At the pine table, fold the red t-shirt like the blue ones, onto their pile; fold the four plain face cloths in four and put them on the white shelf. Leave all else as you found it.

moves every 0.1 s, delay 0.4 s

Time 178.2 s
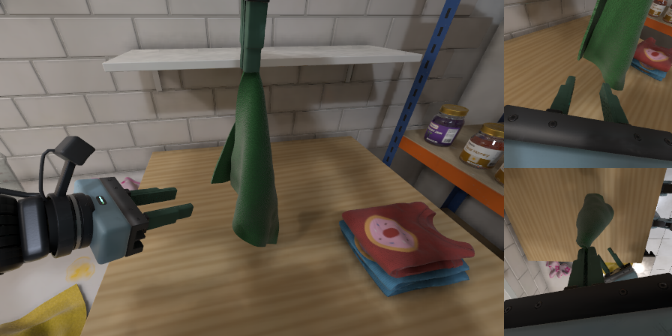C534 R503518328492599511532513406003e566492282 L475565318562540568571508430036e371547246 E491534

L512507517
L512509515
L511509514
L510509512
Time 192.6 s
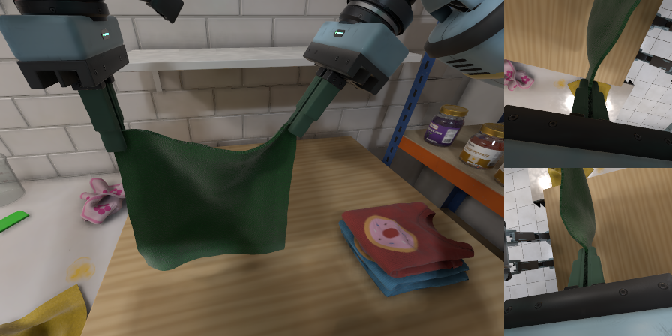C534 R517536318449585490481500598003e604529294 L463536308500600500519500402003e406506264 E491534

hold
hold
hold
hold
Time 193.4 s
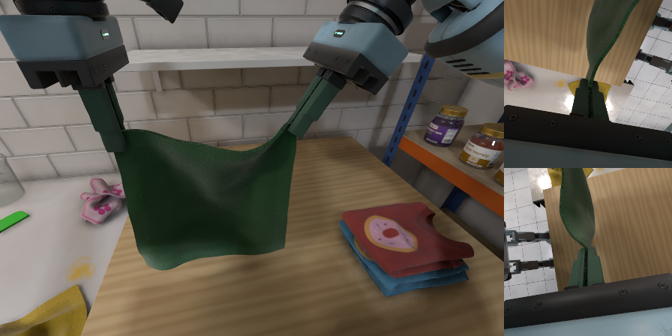C534 R517536318449585490482500598003e604529294 L463536308500600500519500402003e406506264 E491534

hold
hold
R505503495500499501500 L498504493
R509506490500499502500 L496508487
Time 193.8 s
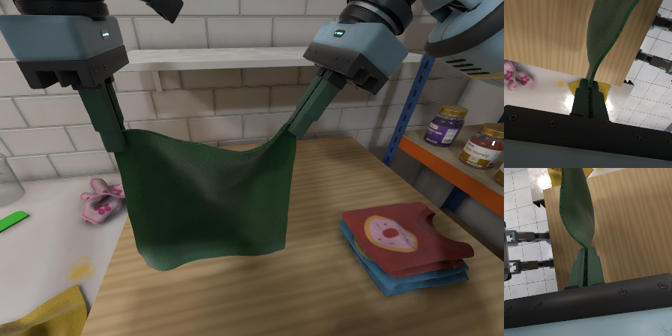C534 R517536318449585490482500598003e604529294 L463536308500600500519500402003e406506264 E491534

R510508489500500503500 L496510486
R508510492499500503500 L496511488
R504512497 L497513493
R500514501500499501500 L498514498e494504498
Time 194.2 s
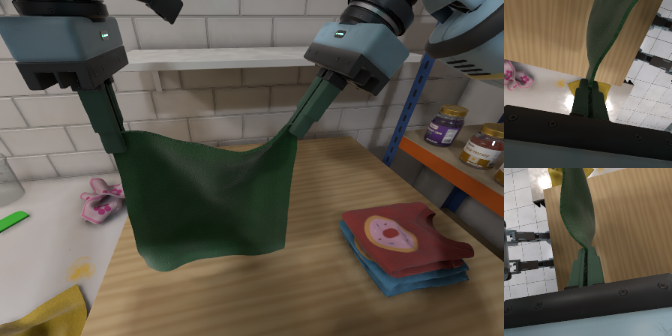C534 R518536318448585490481500598003e605530294 L463536307500600500519500402003e405506263 E491534

R499517505 L498517502500501500500e496505500
R499517508 L498518506e497506502
R499515511500500500500 L498517509e498508504
R498513514 L497515512
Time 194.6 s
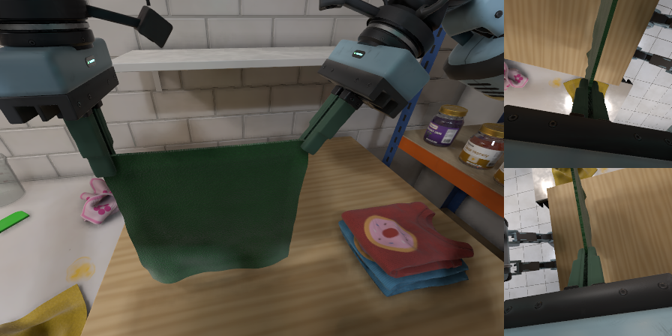C534 R521540314445583489481500598003e611534292 L461541302500600500519500402003e400509262 E491534

R497512517 L496514516
R497511520 L496512519
R497511521 L495512521
R496512521 L495513522
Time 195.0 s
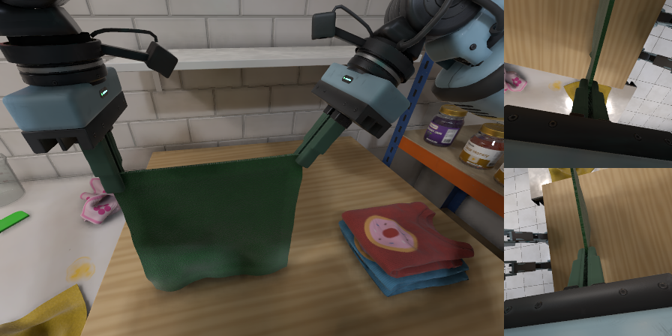C534 R521547317445583489481500598003e611538292 L461548304500600500518500402003e399511262 E491534

R496513521e493503504 L495514521
R497514520 L495514520
R497514519 L496515519
R497515518 L496516519e506506507
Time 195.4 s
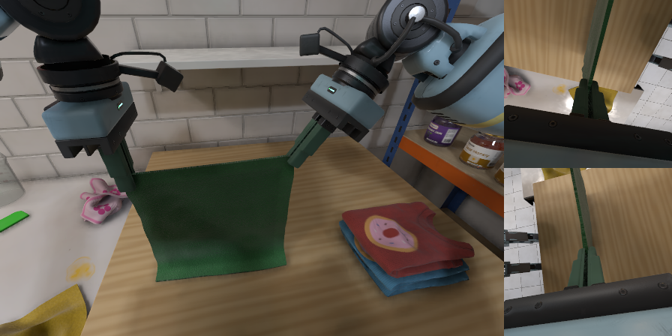C534 R519553325445583489481500598003e608540294 L459554312500600500519500402003e400515266 E491534

R497515518 L495516519e506505506
R497514518 L496514518
R497514517 L496515517
R498513517 L496514517
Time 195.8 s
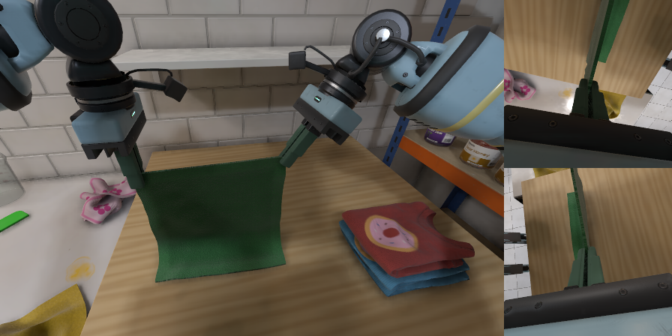C534 R517558334445583489481500598003e604542296 L458560321500600500519500402003e402519269 E491534

R498512516 L496513516
R497511515 L496512515
R498511515 L496512514
R498511514 L497511514
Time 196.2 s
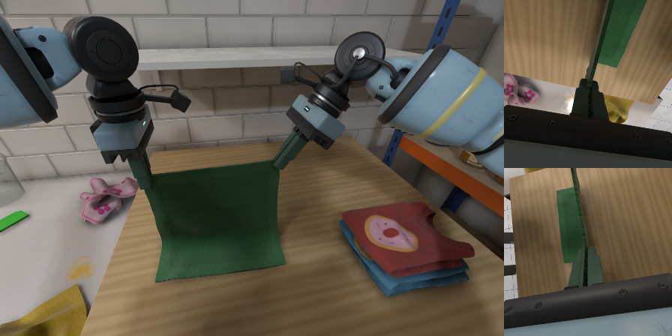C534 R516565341445583489481500598003e600545299 L456567328500600500519500402003e405522272 E491534

R498511513 L497511513
R498510512 L497510513
R498509512 L496510512
R499507511 L497509511
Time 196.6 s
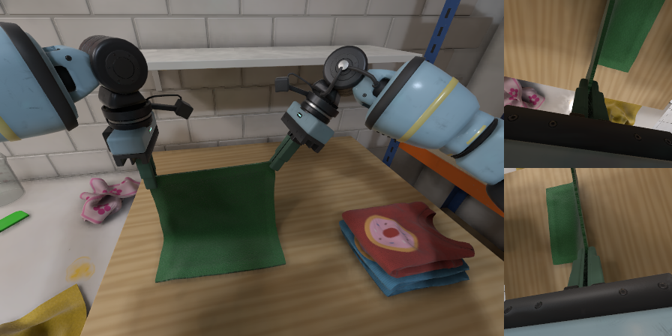C534 R515570348445583489481500598003e596547300 L455572335501600500519500402003e407526275 E491534

R499505507 L498506507
hold
hold
hold
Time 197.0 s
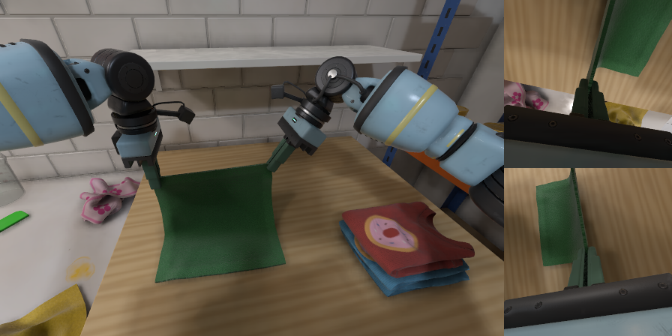C534 R514575353445583489481500598003e592548302 L454577340501600500519500402003e410529277 E491534

hold
hold
R502500494502500501500 L500500494502500501500
R503501487505500501500 L501500489505500501500e485493491
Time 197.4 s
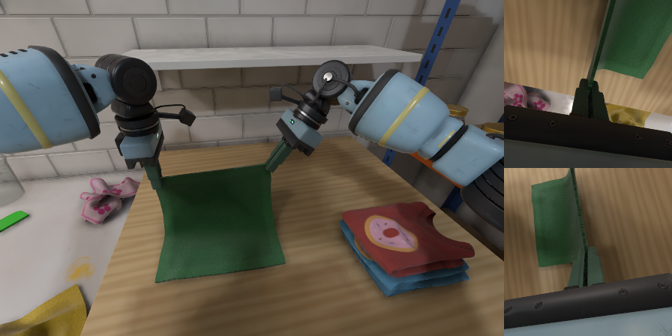C534 R513576355445583489481500598003e590549302 L454578342501600500519500402003e411530278 E491534

R504501484506500501500 L502500486506500501500
R503501484506500501500 L502501485506500501500
R503503484507499502500 L501503485506500502500
R503505483507499502500 L502504485507500502500
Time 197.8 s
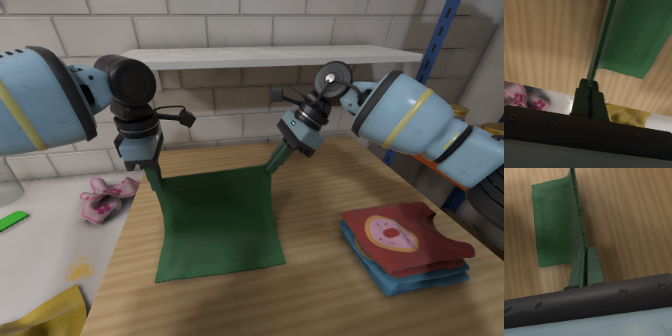C535 R514577353444583491481498598003e592549302 L454578340500600502519502402003e410530277 E491534

R504505482507500501500 L502504484507500501500
R504505482508500501500 L502504483507500501500
R503507481508500502500e523502487 L502506483508500501500
R504510481508500502500 L503508483508500502500
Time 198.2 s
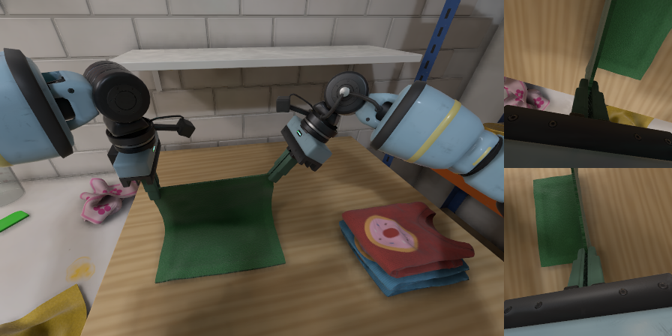C534 R515578346442582499481488597003e601551298 L455579334497599512519512403003e403528273 E491534

R504511480509500502500 L503510482508501502500e489497491
R504513480509500502500 L503512482509500501500e491498492
R503514481508500502500 L502513482509500501500
R503515481508500501500 L502514483508500502500
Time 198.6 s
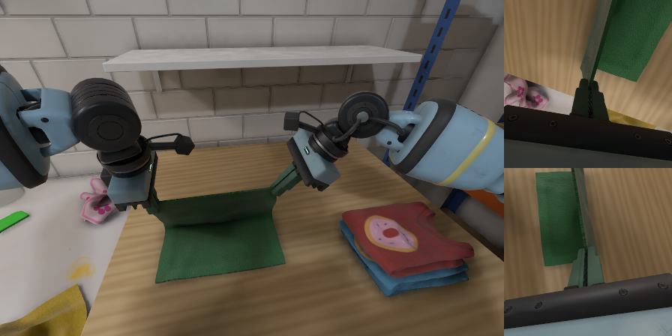C534 R516581339441580509482476595003e610553294 L456582327496597524519524405003e397527269 E491534

R503515483509500501500 L502514485508500502500
R503516484509500502500 L502515486508500501500
R503516486508499502500 L502515487507500501500
R503516487507499501500 L502515489507500502500
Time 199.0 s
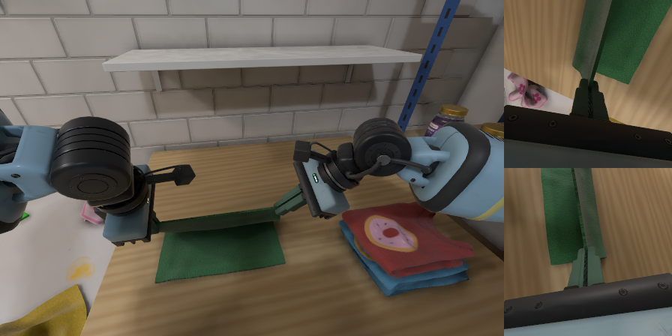C534 R517586330439577519483464592003e619556288 L457587320493593536518537409003e392527265 E491534

R502516489507500501500 L502514491507500502500
R502515491507500502500 L501514492506500501500
R501514492505500502500 L501514493505500501500
R501514493504500501500 L501514494504500501500e503505504
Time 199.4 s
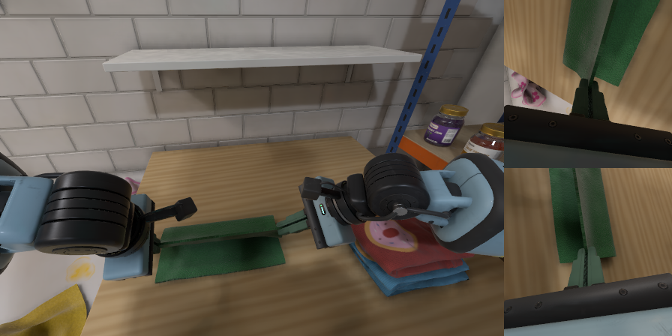C534 R518593324437573528483452586003e624559283 L458594314491588547517548414003e391529265 E491534

R502514494503500500500 L501514495503500501500
R501513496503500500500 L500512496503500500500
R500508498 L500508498
hold
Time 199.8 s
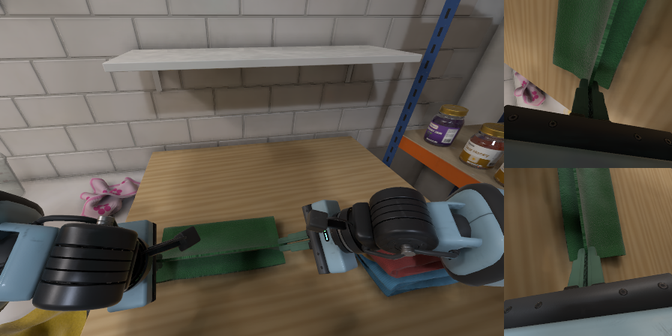C534 R519599320436569533484445582003e628563279 L458599311490584554516555418003e391533266 E491534

R501501500 L500500500
hold
hold
hold
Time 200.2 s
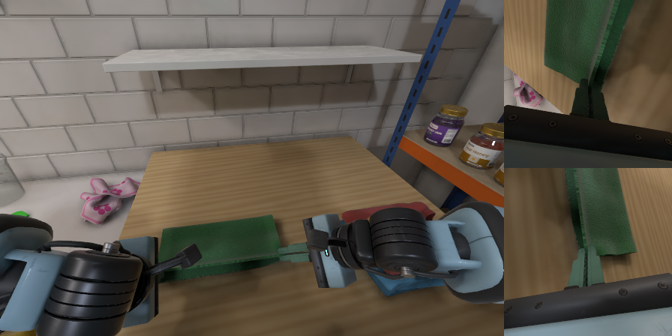C534 R519604318435567536484442580003e629566277 L458604309489581557516558420003e392536267 E491534

R500499502500501500510 L499499501500500501506
R500498503500501500513 L499499503500500501512
R499497503 L500498503
R499497503500500500507 L500498503500500500507
R499498503 L499498503
